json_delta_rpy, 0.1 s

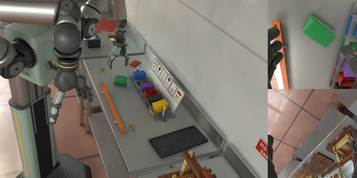R 455 -309 549, 0 0 -100, 0 100 0, 126, tips 0 -75 145, 23 74 147, 0 74 147, -23 74 147. L 101 576 159, 0 0 -100, 65 76 0, 98, tips 0 59 145, 23 -58 146, 0 -57 147, -23 -58 147. Base. Camera 901 -799 1101, -35 73 -58, 86 50 11

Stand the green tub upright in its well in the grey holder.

{"right": {"position": {"x": 0.4, "y": -0.7, "z": -0.3}}, "left": {"position": {"x": 0.9, "y": 5.1, "z": -7.4}, "rotation": {"roll": -2.4, "pitch": -2.7, "yaw": -2.3}}}
